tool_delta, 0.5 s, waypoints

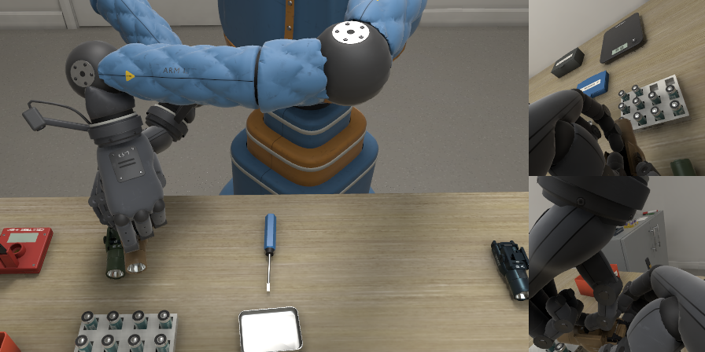R -186 549 439, 11 63 -77, -98 -8 -21, 28, tips 16 24 123, 25 67 124, 6 70 124, -14 42 56. L -173 543 407, -1 100 3, -42 -3 91, 0, tips 17 -37 108, 24 -53 109, 6 -45 63, -14 -42 56. Camera 1397, 0 73 69, 100 0 0

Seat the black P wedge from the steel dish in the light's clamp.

R500500500500500500485t504529490i499487496m500484494r500499501 L500501498t501494497i500505497m500500500r500501500
